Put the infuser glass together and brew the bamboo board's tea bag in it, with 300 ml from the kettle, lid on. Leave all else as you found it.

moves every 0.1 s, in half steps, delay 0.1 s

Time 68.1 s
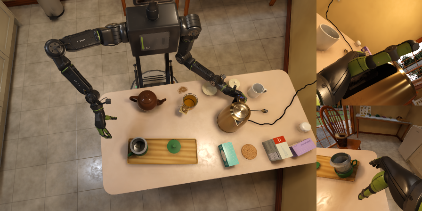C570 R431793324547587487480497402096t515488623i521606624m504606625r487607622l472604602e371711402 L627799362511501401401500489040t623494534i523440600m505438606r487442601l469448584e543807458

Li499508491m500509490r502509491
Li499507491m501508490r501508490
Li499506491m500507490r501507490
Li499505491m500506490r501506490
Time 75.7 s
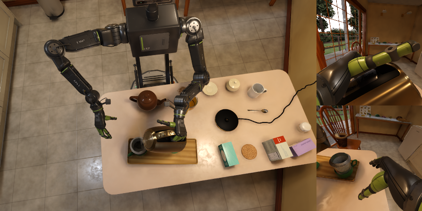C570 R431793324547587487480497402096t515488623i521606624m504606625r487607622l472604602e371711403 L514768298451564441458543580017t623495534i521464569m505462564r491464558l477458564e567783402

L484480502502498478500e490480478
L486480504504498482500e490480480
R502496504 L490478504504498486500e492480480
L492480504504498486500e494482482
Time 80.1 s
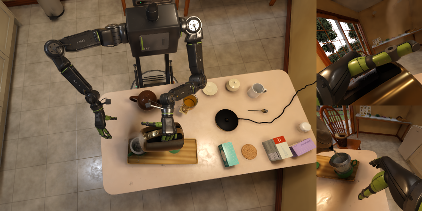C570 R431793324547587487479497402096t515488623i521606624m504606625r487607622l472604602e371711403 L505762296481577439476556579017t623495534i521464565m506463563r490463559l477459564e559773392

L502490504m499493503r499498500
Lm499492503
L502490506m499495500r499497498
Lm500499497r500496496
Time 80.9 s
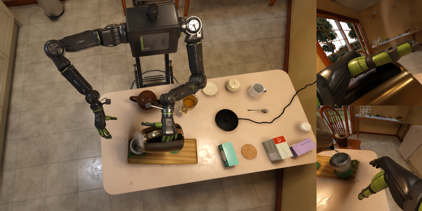C570 R431793324547587487480497402096t515488623i521606624m504606625r487607622l472604602e371711403 L505762296481577440476556579020t623495534i521463565m505458565r490462560l477459564e559773392

Lm501505495r500500497
Lm500503494r500499496
Lm500499496r500498495
Lm499495499r500497496
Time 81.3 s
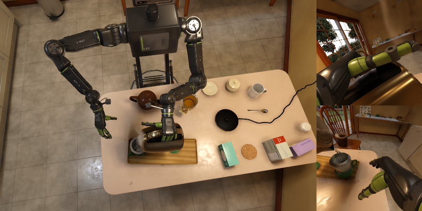C570 R431793324547587487480497402096t515488623i521606624m504606625r487607622l472604602e371711403 L505762296481577440476556579017t623495534i521464565m506464562r490463559l477459565e559773392

hold
hold
L500486506
L498486506504498496500
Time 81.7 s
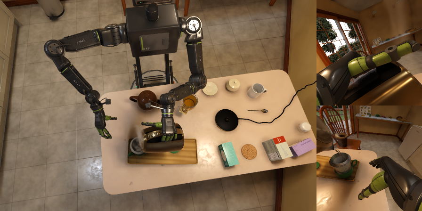C570 R431793324547587487479497402096t515488623i521606624m504606625r487607622l472604602e371711403 L505762296481577440476556579018t623495534i521463566m505462563r490463559l477459564e559773392

Le498490494
L502490504504500498500
L504490504
hold
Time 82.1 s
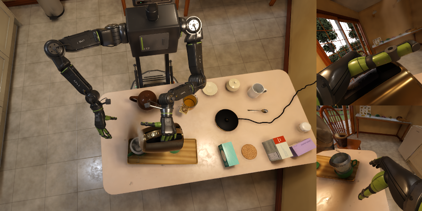C570 R431793324547587487480497402096t515488623i521606624m504606625r487607622l472604602e371711403 L504762296482578440476556579018t623495534i521463565m505462563r490463559l477459564e559773391

hold
hold
L512498508502500506500e512506508
L522506510502502518500e522518518
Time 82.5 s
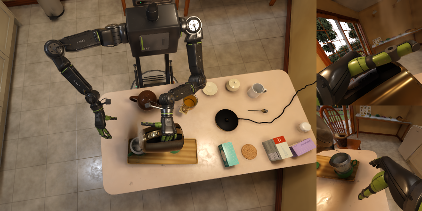C570 R431793324547587487480497402096t515488623i521606624m504606625r487607622l472604602e371711403 L505762296481578440476556579018t623495534i521463566m505462563r490463559l477459564e559773391

L530512510502504526500e528526526
L536508512502504530500e534524530
L540508512502504534500m501497501r500499500e542518530
L540504512500504536500m501495501e542518532
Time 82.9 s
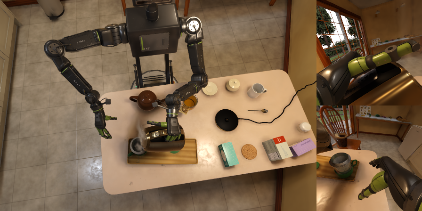C570 R431793324547587487480497402096t515488623i521606624m504606625r487607622l472604602e371711403 L510766297466572439468552579018t623495534i521463566m505462563r490463559l477458564e564778397

L544504514500504536500m501494501r500498500e538522538
L548502520498502536500m500495499e534524542
L558500526496498534500m500497497r500497498e532530550
L568498534494492532500m499499494r500497497e528534558
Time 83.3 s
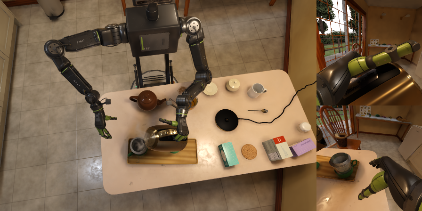C570 R431793324547587487480497402096t515488623i521606624m504606625r487607622l472604602e371711403 L518768300447559439456543579020t623495534i521464567m506458567r490462560l477458564e572784406

L580496542492486528500e522536566
R502492504 L588496548490482524500e516538574
R504476504498500496500 L594496552492478522500m500503497r500501498e510536574
R508454504498500492500 L594494552492476520500m501504495r500501497e504532572
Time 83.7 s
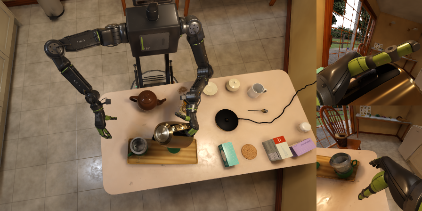C570 R431793324547587487479497402096t515488623i521606624m504606625r487607622l472604602e371711403 L535769307443542429441539571020t623495534i521464567m505458566r490462560l477458564e576792420

R510428504498500488500 L594492552492476520500m501504494r500501496e498530570
R512410506498500484500 L594494554492476520500m502502492e494526566
R514400506498500480500 L594494552494476520500m501498493r501498496e490522562
R516396506498500480500 L592494552494476520500m501497496r501497497e484520556
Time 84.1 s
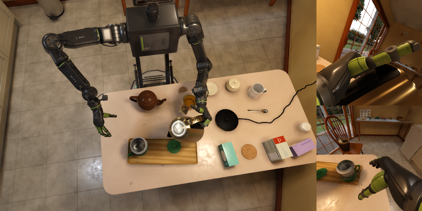C570 R433779324555583486479497402096t515488623i521606624m504606625r487607622l472604602e370703408 L555769318452530418425534556017t623495534i520464568m506463564r490464559l477458564e576799436

R516400506498500482500 L592494550492474520500e482518552
R514412506498500484500 L592496550492474520500e480516546
R510432504500500486500 L592494550492476522500m499496500r499499500e478512542
R506452504500500490500 L590494550492476522500m498494501r499498500e478512536
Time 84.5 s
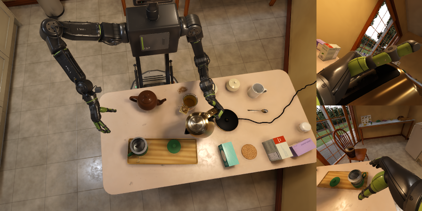C570 R437758324566574484478499402096t515488623i521606624m504606625r487607622l472604602e376687413 L576769328465520408412527539017t623495534i520464568m506463564r491463559l477458564e573802448

R504474502 L590496550492476522500m498493502r499497500e476510530
L590494550490474522500e476508522
L590494550490474520500m500496498r500496497e478508516
L588496548490476520500m502498494r501497496e480508510
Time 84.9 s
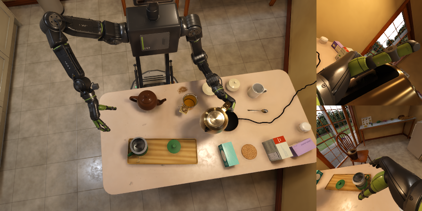C570 R438752324569571484478500402096t515488623i521606624m504606625r487607622l472604602e380680415 L597769338480511402404517521020t623496533i520464570m504458568r489462560l477458563e569804456

R498498504 L588502548492476520500e488504510
L588508548492476518500m502503495r501501498e490502508
L582518544494476516500m502504494e484504502
L572528538494478512500m501504493r500501497e480506498
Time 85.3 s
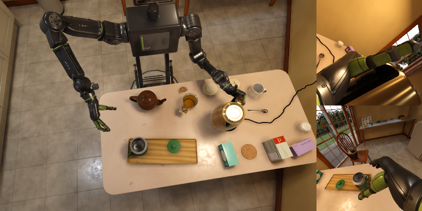C570 R438752324569571484478500402096t515488623i521606624m504606625r487607622l472604602e380680415 L618771348497504400400507503019t623496533i520464569m505458567r490462560l477458563e567804459

L556534528496484508500m501502492r500499496e476508494
L540536522496488506500m500499491e476508492
L520530512496492506500m499498493r500497496e478506494
L506522506e482504494
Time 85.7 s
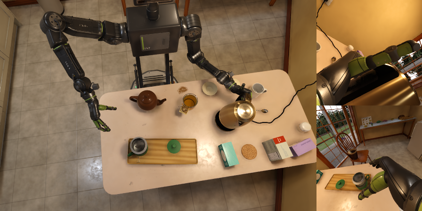C570 R438752324569571485478500402096t515488623i521606624m504606625r487607622l472604602e380680415 L632780355510503401401504490017t623496533i520464569m506463565r490463559l477458563e563806459

L500508502e488502494
Le496500496
Lm500496500r500499500e500500498
L496490502494500508500m500494501r500498500
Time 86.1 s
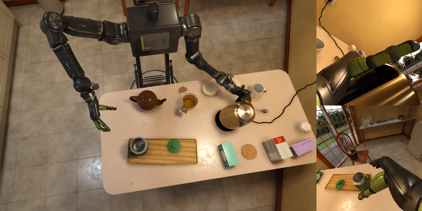C570 R438752324569571484478500402096t515488623i521606624m504606625r487607622l472604602e380680415 L633784356512503401401503489017t623496533i520464569m505463564r490463559l477458563e560806458

Lm501493502
L498490502494500508500r500497499
L498492502494500506500m501496498r500497497e502500500
L498492502494500506500m500498493r500497496
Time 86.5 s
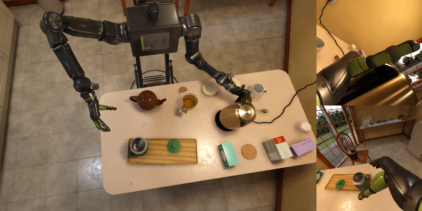C570 R438752324569571485478500402096t515488623i521606624m504606625r487607622l472604602e380680415 L633783356512502401401501488020t623496533i520464570m506458569r490462560l477458563e560806458

hold
hold
Lm499503494r500500498
R496498504 L496490502m499503493
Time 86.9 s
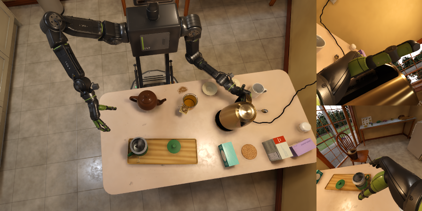C570 R438752324569571485478500402096t515488623i521606624m504606625r487607622l472604602e380680415 L633784355512501401401500488019t623496533i520464570m506458567r490462559l477458563e560806458

R494498506 Lm499502492r500500497
L496490502m500499491
R498498504 Lr500499496
Lm502498493r501498496
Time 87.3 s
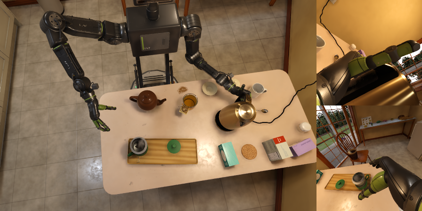C570 R437752325569571484478500402096t515488623i521606624m504606625r487607622l472604602e380680415 L632783355512501401401500488017t623496533i520464570m505462565r490463559l477458563e560806458

L498492502496500506500
L498500504
L496514506494500504500
L496526508
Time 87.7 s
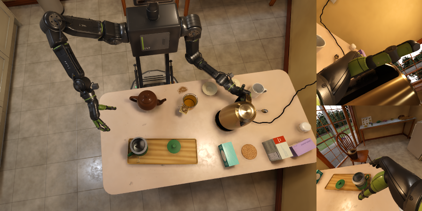C570 R438752325569571485478500402096t515488623i521606624m504606625r487607622l472604602e380680415 L632784355512500401401500488017t623496533i520464569m506462564r491463559l477458563e560806458

L496530508
L498526506494502504500
L498520504
L498512504496500506500
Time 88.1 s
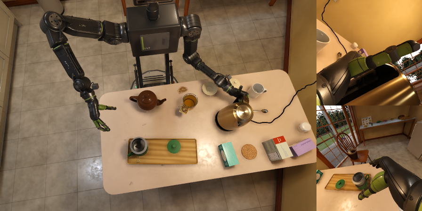C570 R438752325569571485478500402096t515488623i521606624m504606625r487607622l472604602e380680415 L632791357511499401401500489017t623496533i520464569m506462564r491463559l477458563e556807458

L496508506
L494508510
L492506512
L492506512
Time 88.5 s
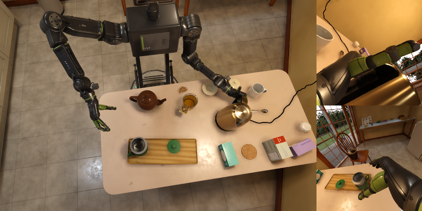C570 R438752325569571485478500402096t515488623i521606624m504606625r487607622l472604602e380680415 L632795358511499401401500489017t623496533i520464569m506462564r491463559l477458563e553807459

L494508512
L494510512
L494510512
L496508508m499497501r499499500
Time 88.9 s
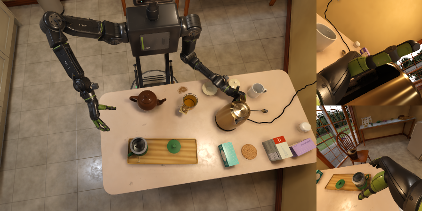C570 R437752325569571484478500402096t515488623i521606624m504606625r487607622l472604602e380680415 L630798360511498401401500489017t623496533i521464567m506462563r491463559l477458563e551807460

Lm499494502r498498501
Lm499493503r498497500
Lm499493501
L500498502m500496498r500497498
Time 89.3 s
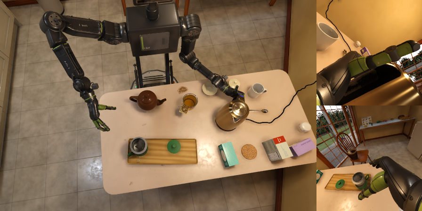C570 R437752325569571484478500402096t515488623i521606624m504606625r487607622l472604602e380680415 L630799361511497401401500489019t623496533i521465567m505458567r489462560l476458564e550807460

Lm500501494r501498496
hold
Li500502505m500500508r500500509l498499507
Li501501506l498498508
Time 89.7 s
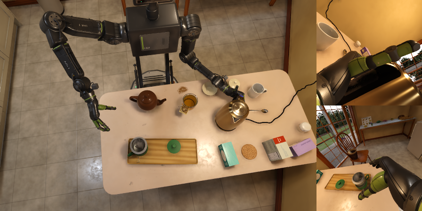C570 R437752325569571485478500402096t515488623i521606624m504606625r487607622l472604602e380680415 L630799361511497401401499489020t623496533i521465566m505457566r490462559l477458564e550807460

Li501498511m500499509r499500510l497498508
Li502497511m500497510r498498510l497497508
Li501496511m500496510r498497510l497496508
L500506502504500496500i500495511m500496510r499496510l497495508
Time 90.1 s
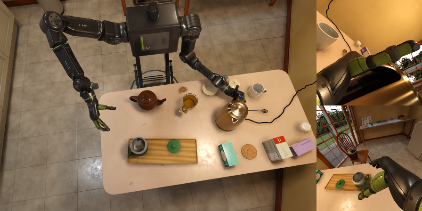C570 R437752325569571484478500402096t515488623i521606624m504606625r487607622l472604602e380680415 L630799361511497401401498489020t623496533i522464578m505456577r489462571l473456574e550807460

Li499494511m500494510r500495510l498493507
Li499493510m500493510r501494510l499492507
Li499492510m500492510r501493510l500492506
Li500491510m500491509r501492510l501494505
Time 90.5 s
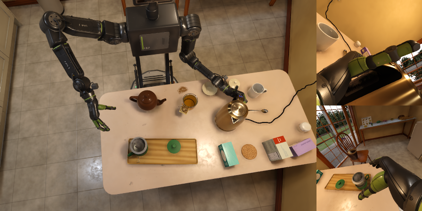C570 R437752325569571484478500402096t515488623i521606624m504606625r487607622l472604602e380680415 L630799361511498401401500489027t623496533i521458592m505449591r488456585l470448584e550807461

Li500490509m500490509r500491509l501496504
Li500489508m500489508r500490509l501498504
Li500491507m500488507r500489508l500498504
Li499494506m500488507r500488507l500498504
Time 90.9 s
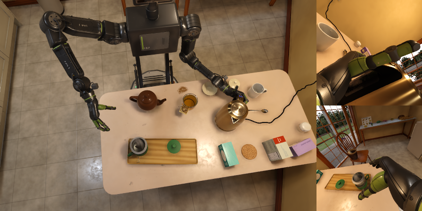C570 R437752325569571484478500402096t515488623i521606624m504606625r487607622l472604602e380680415 L630799361511498401401500489039t623496533i521446604m505437603r489445597l471442590e550807461

Li500496505m500487506r500488506l500498504
L502500500i500496504m500489505r500488506l500498504
L504502500i500496504m500492504r500491505l500497503
Li500496504m500494504r500494504l500496503
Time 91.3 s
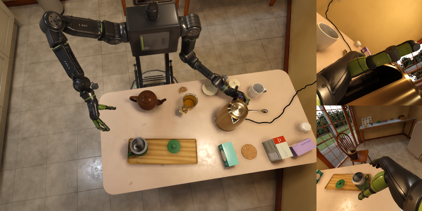C570 R437752325569571484478500402096t515488623i521606624m504606625r487607622l472604602e380680415 L630800361511499401401500489051t623496533i521439611m505421611r489431606l471439596e550807461

Li500497504m500496504r500495504l500496503
Li500497504m500496504r500496504l500497503
Li500496503m500496504r500496504l500497503
L508498502i500496503m500495503r500495503l500497503
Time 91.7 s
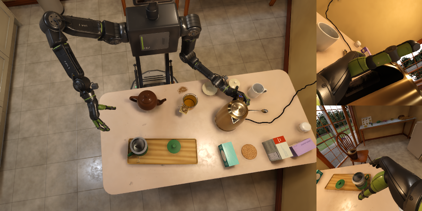C570 R437752325569571484478500402096t515488623i521606624m504606625r487607622l472604602e380680415 L630800361511499401401500489057t623496533i521434617m505414616r489423612l471434600e550807460

L522498504i500495503m500495503r500495503l500496503
L530498510i500496503m500495503r499495503l500496502
L530498516i500496503m500495503r499495503l500495502
L522494534i500496503m500495502r500495502l499495502
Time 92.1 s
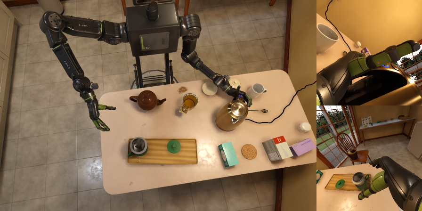C570 R437752325569571484478500402096t515488623i521606624m504606625r487607622l472604602e380680415 L634800362511499401401500489063t623496533i521428621m505408620r488416616l471429604e554807461

L510488554i500495502m500494502r500495502l499495502
L502470564i500494502m500494502r500495502l499495501
L502446566i500494502m500495502r500495502l500495501
L504426558i500495502m499495502r500495502l500495501e532476574
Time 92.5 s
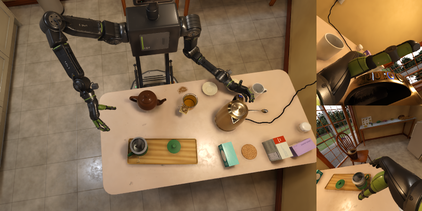C570 R437752325569571484478500402096t515488623i521606624m504606625r487607622l472604602e380680415 L637797372511499401401500489069t623496533i521422624m505400624r488410619l470423606e557805471

L504412548i500495501m499495501r500494501l500496501
L504406536i500494501r500494501l500496501
L502408526i500494501m500498500r500494501l500496500
L502422518i500495501r500494501l499495500
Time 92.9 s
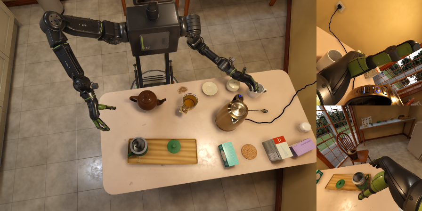C570 R437752325569571484478500402096t515488623i521606624m504606625r487607622l472604602e380680415 L637778382511499401401500489076t623496533i521415626m504394625r488402621l470417607e565799485

L500442510i500495500r500494500l499495500e536480518
L500464506i500494500r500495500l499496500
Li500494500l500496500
Li500495500l500495499
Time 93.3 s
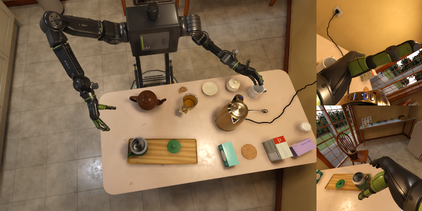C570 R437752325569571484478500402096t515488623i521606624m504606625r487607622l472604602e380680415 L637766384511499401401500489080t623496533i521407627m504394625r488395622l469411607e573795490

Li500494499l500495499
Li500493498l499496499
Lt499503506l499496499
Lt488513534i501496499m501500500r500511501l500501500
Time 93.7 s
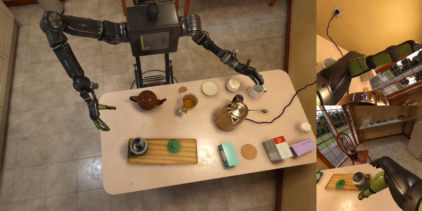C570 R437752325569571484478500402096t515488623i521606624m504606625r487607622l472604602e380680415 L637765385511499401401500489084t623496533i521399626m504394625r488393622l469404606e573795490

Lt466520560i502498500r500536496l501521503
Lt438518570i502498500m502500500r501560471l507551489
Lt413506556r502553447l510554464
Lt427497530r502528451l505533455
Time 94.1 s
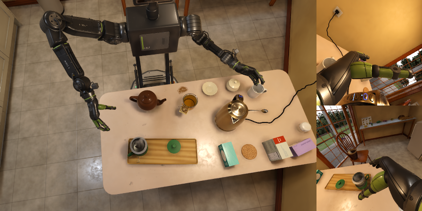C570 R437752325569571484478500402096t515488623i521606624m504606625r487607622l472604602e380680415 L637765385511498401401500489096t591516593i523395624m505394625r488432616l473428608e573795489

Ll506508466
Ll503498487
Lt493499500r500500498l501499495
Ll501500498
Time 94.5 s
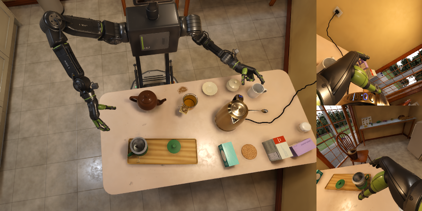C570 R437752325569571484478500402096t515488623i521606624m504606625r487607622l472604602e380680415 L637765385511498401401500489096t519513623i523396625m506394625r490460567l478461562e573795489

L500498500t498495501i501502500m500502500
L490498492504502500500t499483502i501512501m500512500
L472496480508506498500t500483501
L452496464514510494500t500487500m500512500
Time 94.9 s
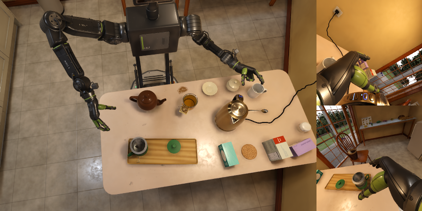C570 R437752325569571484478500402096t515488623i521606624m504606625r487607622l472604602e380680415 L637765384510500401401500490093t515506624i524401626m506397625r490460566l479461560e573795489

L436494452518512492500t500489500i500507499m500512500
L424494446522514492500t500487500i500509499m500512500e536492482
L420494442524516492500t500491500i500510500m500512500e546490474
L418494440524516492500i500511500m500510500e550492460
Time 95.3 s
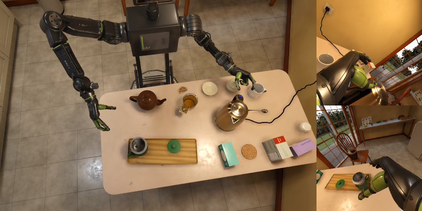C570 R437752325569571484478500402096t515488623i521606624m504606625r487607622l472604602e380680415 L623765374502512401400506498060t515489624i524413626m506414625r490460566l479461560e578794487

L418496440524518492500t500497500i500505500m500505500e550492448
L418494440524518490500i500505500m501504500e550492436
L418494438522516490500t500495499m500503499r500499499l500500499e548492422
L418498438522516492500t500501500m500501500r500499500
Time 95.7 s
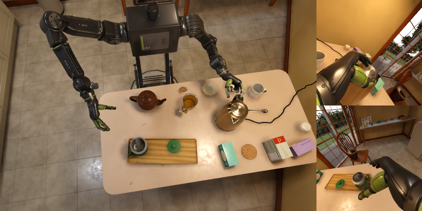C570 R437752325569571484478500402096t515488623i521606624m504606625r487607622l472604602e380680415 L605765361491530405401511513045t515483624i524422625m506423625r490460566l479461560e588793475

L418504440524518492500t500501500
L420514442524518492500t500501501
L422522442524516492500e498500410
L422532444522516492500e488502418
